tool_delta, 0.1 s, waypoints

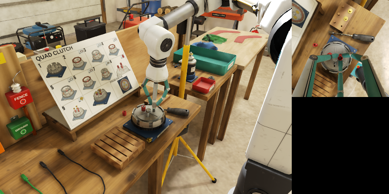R 36 501 715, -4 99 16, 80 12 -59, 13, tips 0 -13 198, 11 6 199, -11 7 199. Base. Camera 591, 0 54 84, 100 0 0

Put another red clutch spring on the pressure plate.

R499501507501498500488t500509497i485491494m515491494 B500500500
